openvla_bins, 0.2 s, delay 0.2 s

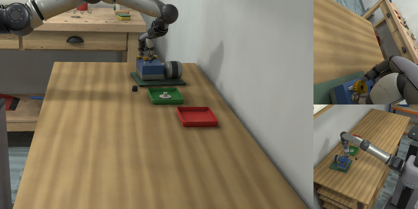R -42 -179 1788, -4 93 36, -71 -27 65, 11, tips 11 22 104, 13 54 105, 6 38 53, -8 36 47. Base. Camera 549, 4 -94 -34

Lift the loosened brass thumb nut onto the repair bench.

128 128 128 128 128 128 0 129 128 128 128 128 128 128 128 128 128 128 128 128 128 128
